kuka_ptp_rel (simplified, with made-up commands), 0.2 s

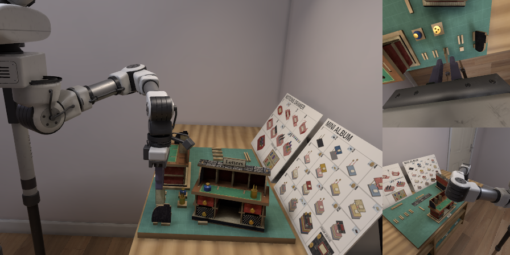R joints -45 103 88 129 79 83 -74, 586 -130 94, 0 0 -100, -17 -98 0, 18. Torso joints 609. Base. Camera 544 -921 506, 15 94 -29, 99 -15 3

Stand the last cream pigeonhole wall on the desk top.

PTP_REL {A1 0.28, A2 -0.54, A3 1.35, A4 0.09, A5 1.27, A6 -0.71, A7 -0.23}
